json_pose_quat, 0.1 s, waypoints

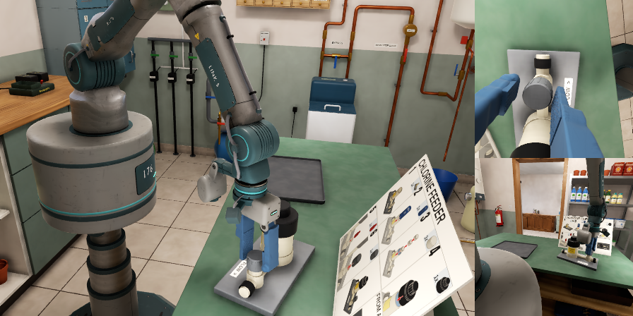R 508 -326 882, 1 0 -100, -82 58 -1, 49. Camera 576 -982 1386, -13 91 -40, 99 16 3
{"arm": {"position": [0.508, -0.326, 0.882], "rotation": [0.003, -0.459, 0.888, -0.002], "gripper": 0.049}}

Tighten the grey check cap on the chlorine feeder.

{"arm": {"position": [0.506, -0.330, 0.881], "rotation": [0.005, -0.543, 0.840, -0.002]}}
